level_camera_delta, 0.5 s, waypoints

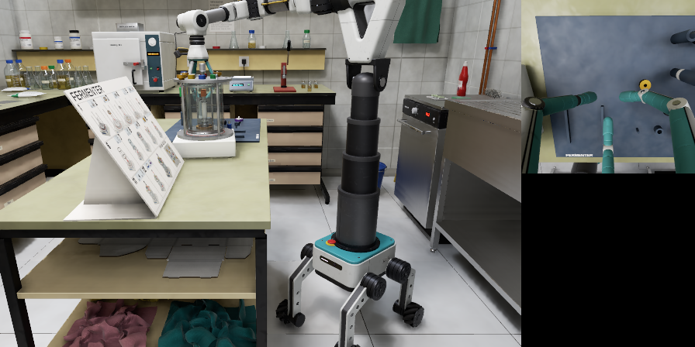R -247 185 1608, 1 100 0, 51 0 86, 38, tips 0 -26 199, 22 12 199, -22 13 199. Base. Camera 1157, 0 30 95, 100 0 0

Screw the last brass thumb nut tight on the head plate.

R504599593500412501499t500501500i500500500m500500500 B500500500
